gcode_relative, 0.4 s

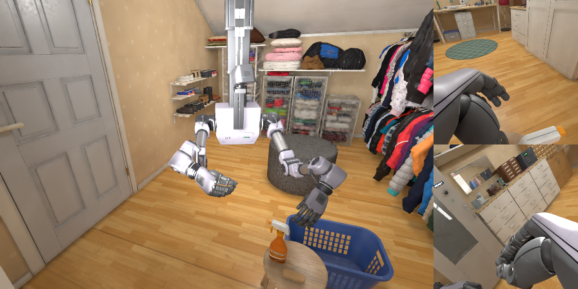R 714 -76 951, -15 93 -33, 99 16 0, 0, tips 15 41 124, 21 51 125, 5 50 125, -11 51 122, -29 52 109. L 664 202 758, -22 -45 -87, -89 45 0, 75, tips 15 -2 124, 25 -92 125, 5 -92 125, -15 -92 122, -37 -91 108. Base. Camera 1374 -127 1394, -92 -1 -40, 0 100 -2

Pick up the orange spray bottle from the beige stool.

T1 G91 G1 X-0.2 Y0.0 Z-7.6
T2 G91 G1 X-0.3 Y-0.1 Z-7.5 A0.0 B0.0 C0.0 S75.3
